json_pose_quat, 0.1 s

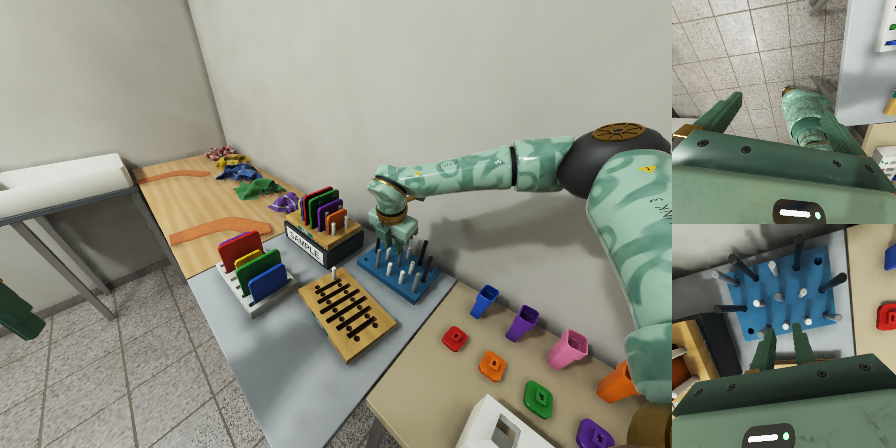R 546 -350 131, 10 -28 -96, -94 -35 0, 24. L 448 301 283, -1 0 -100, 0 -100 0, 110. Base. Head -22 35. Camera 182 -33 529, 76 -31 -58, -38 -93 0
{"right": {"position": [0.546, -0.350, 0.131], "rotation": [0.086, 0.813, -0.563, 0.122], "gripper": 0.024}, "left": {"position": [0.448, 0.301, 0.283], "rotation": [0.002, -1.000, 0.000, 0.004], "gripper": 0.110}, "base": [0.000, 0.000, 0.000], "head": [-0.389, 0.615]}

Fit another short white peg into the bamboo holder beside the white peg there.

{"right": {"position": [0.546, -0.350, 0.097]}, "left": {"position": [0.449, 0.301, 0.283]}, "head": [-0.391, 0.615]}
